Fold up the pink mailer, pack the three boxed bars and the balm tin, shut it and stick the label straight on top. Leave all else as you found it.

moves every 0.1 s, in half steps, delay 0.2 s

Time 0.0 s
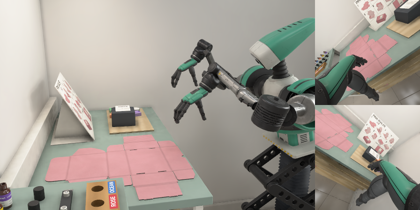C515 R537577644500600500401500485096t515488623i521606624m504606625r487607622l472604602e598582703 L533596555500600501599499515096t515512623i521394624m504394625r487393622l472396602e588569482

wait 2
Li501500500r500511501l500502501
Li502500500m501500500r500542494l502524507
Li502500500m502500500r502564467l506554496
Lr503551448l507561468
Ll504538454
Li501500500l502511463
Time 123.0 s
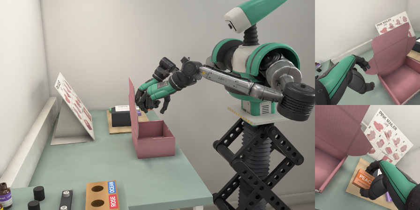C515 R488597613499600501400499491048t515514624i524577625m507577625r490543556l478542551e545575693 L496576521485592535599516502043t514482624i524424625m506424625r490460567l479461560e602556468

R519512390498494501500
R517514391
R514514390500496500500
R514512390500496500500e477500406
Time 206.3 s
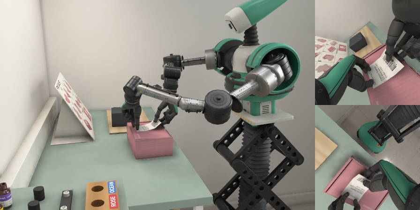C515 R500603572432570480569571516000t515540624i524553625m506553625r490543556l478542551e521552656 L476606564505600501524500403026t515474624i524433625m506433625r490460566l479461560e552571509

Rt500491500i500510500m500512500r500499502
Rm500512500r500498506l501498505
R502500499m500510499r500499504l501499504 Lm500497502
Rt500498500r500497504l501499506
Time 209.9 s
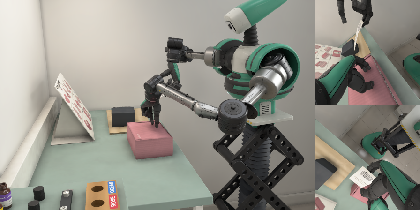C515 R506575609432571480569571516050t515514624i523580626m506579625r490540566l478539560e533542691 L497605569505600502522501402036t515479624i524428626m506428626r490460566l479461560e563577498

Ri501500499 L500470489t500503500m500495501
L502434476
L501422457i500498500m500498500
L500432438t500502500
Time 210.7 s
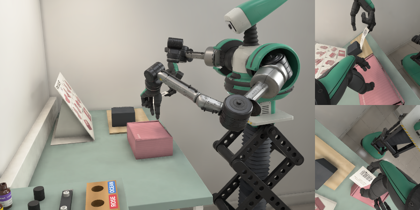C515 R506575609432570480569571516050t515514624i524580625m506579625r490540566l478539560e533542691 L497589554505600502522501402043t515483624i524424626m506424625r490460566l479461560e565569490

L493488413
Ri500500501 L494492421
L495496446
L496500474
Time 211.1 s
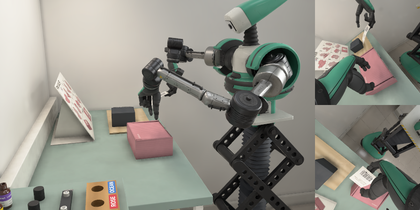C515 R506575609432571480569571516050t515514624i524580625m506579625r490540566l478539560e533541691 L496586537505600502522501403044t515483624i524423626m506423625r490460566l479461560e568567486

L499500492
Ri499499500
L500498500
Ri500499499
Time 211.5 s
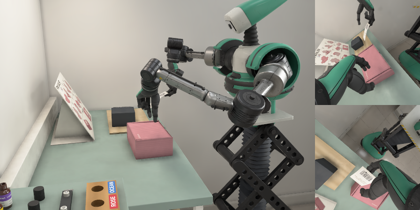C515 R505575609432571480569571516050t515514624i524580626m506579625r490540566l478539560e533541691 L495585530505600502522501402045t515483624i524423626m506423625r490460566l479461560e570566485

hold
hold
Ri500501500
hold
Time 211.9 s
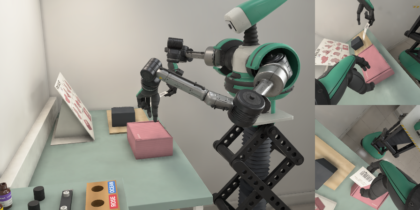C515 R505575609432571480569571516050t515514624i524578625m506579625r490540566l478539560e533541691 L495585530505600502522501402045t515483624i524423626m506423625r490460566l479461560e569566485

hold
hold
hold
R497498493 L496504501t500499500i500501500m500501500
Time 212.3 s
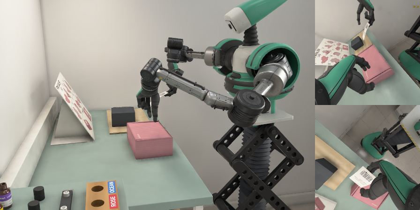C515 R505575609432571480569571516050t515514624i524579625m506579625r490540566l478539560e533541691 L495585530505600502522501402045t515483624i524423626m506423625r490460566l479461560e569566485

R495500481t500505500i500498500m500497500r500500499 L493506503t500498500i500502500m500502500
R489502466t501510499i500496500m500495499r500500497l501500498 L490508502t501495500i500503500r500500499l500500499
R484502451503502501500i500496500l501500497 L489508500t500498500m500502500
R479502438t501510499i500495500m500496499r500500497 L490508502t500497500i500502500m500502500
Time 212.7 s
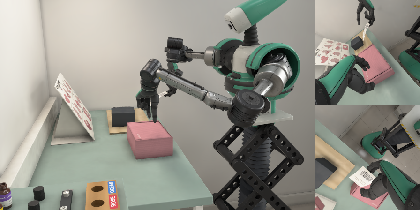C515 R505575607432571480569571516049t515515624i524579625m506579625r490540566l478539560e532541689 L495586530505600502522501402043t515482624i524424626m506424625r490460566l479461560e569566485

R478502429t500503500i500498500m500499500r500500497l501500497 L490506502t501493499i499504499m500504499r500499498l500499498
R476502426t500504499i500498499m500498499r500500497e472492431 L490506502t500499500i500502500m500501500r500500501l500500501
R475504422500500500500t500499500i500501500m500501500r500500497l500500498e475488422 L493506503t500495499i500504499m500503499r500500499l501500500
R476504424t500502500i500499500m500499500r500500497l500500498 L493506503t500502500i500500501m500501500r500500501l500500501
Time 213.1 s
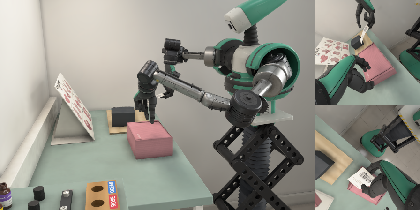C515 R501576595432571482569571516032t516526623i524574625m506574624r490540562l479539556e526541676 L492588530505600502522501403035t515478624i524427625m506427625r490460565l479461559e567566487

R477506427501500502500t500498500i500501500m500501500l500500498 L490506502t500501500i500501500m500502500
R480506435t500502500i500499500m500499500r500501498l500501498 L490508502t500499500
R483506444t500498500i500501500m500501500r500501498l500501498 L490506502t500500501i500501500
R487508460500500500500t500502500i500499500m500499500 L490506502t500498500i500502500
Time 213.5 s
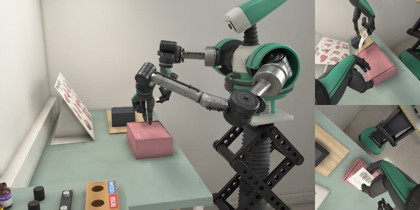C515 R496577579432571483569571516031t516527623i524573625m506573624r490540559l479540554e521540660 L490589531505600502522501402032t515476624i524429626m506429625r490460565l479461559e566566488

R493510475t500498500i500501500m500501500r499501499l500501499 L491506504t500494499i500505499m500503499r500500498l501500498
R498510488t500502500i500499500m500499500l500501499 L491508504t500499500i500501500m500499500r500500501l501500500
R499510496t500498500i500501500m500501500r499501499 L491508504t500496500i500501500m500501500r499500500
R500512500t500502500i500499500m500499500r500502499 L491506504t500502501m500500501r500500501
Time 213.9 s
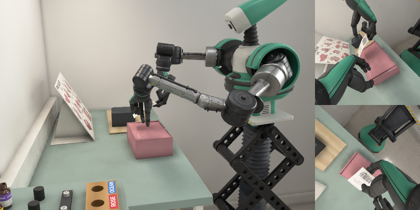C515 R493579570431571483569571517031t516527623i524573625m506573624r490541557l478541552e520540651 L488591531505600502522501402028t515474624i524432625m506430625r490460565l479461559e565566489

R501512502i500499500m500499500 L491506504500498500500t500499500i500501500
R501512502t500509498i499492499m500493499 Lt500493498i500504499m500504499r500500498l500500499
R500510500m500492499 Lt500501500i500500501m500502500r500500501l500500501
R500506500t500507498i500493499 Li500499500r500500501l500500501
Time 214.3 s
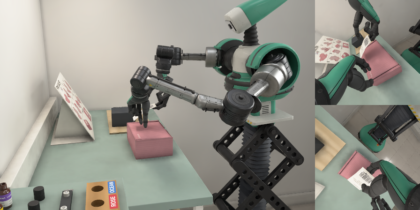C515 R493582569431571483569571517030t516528623i524573625m506573624r490542556l478541551e520541651 L486592532505600502523501403026t515473624i524433625m506431625r490460566l479461559e563567491

Rt500505500i500496500m500495500 Lr500500501l500500501
Rt500504500i500496500 Li500499500
Rt500503500i500497500m500497500
Rt500504499i500496499m500496499
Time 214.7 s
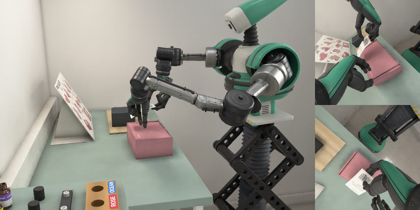C515 R492583569431571483569571516014t516536621i523565624m506565623r490543556l478541551e520542651 L486593532505600502523501403025t515473624i524433625m506433625r490460566l479461560e563567491

Rt500504499i500496499m500496499
hold
Rt500502500i500498500m500498500
Rt500502500i500498500m500498500
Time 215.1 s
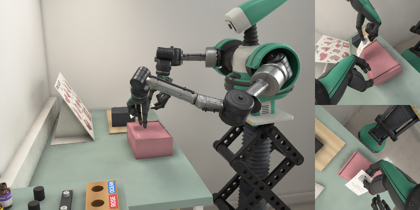C515 R492583569431571483569571516005t516541621i523560623m506560623r490543556l478541551e520542651 L486593532505600502523501403026t515473624i524433626m506433625r490460566l479461560e563567491

hold
R507518502505496502500t499496502i500501501m500501501 L496500512
R517548504513488506500t499495502r500500501 L491502533
R519566506513486506500i500501501m500501501l500500501 L487504550
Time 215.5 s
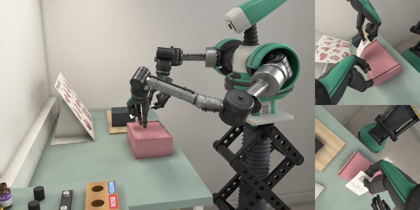C515 R492583569431571483569571517000t516543621i523558623m506558623r490543556l478541551e520542651 L486593532505600502523501403026t515473624i524433626m506433625r490460566l479461560e563567491

R514564503t500499500i500499500m500499500r500500501 L487504556500502500500
R510550503t500502499i500498500m500498500 L488504554
R507530502t501505499i500497500m500497500e500506500 L490504542
Rt501505498i500497499m500498499r500500499l501500499
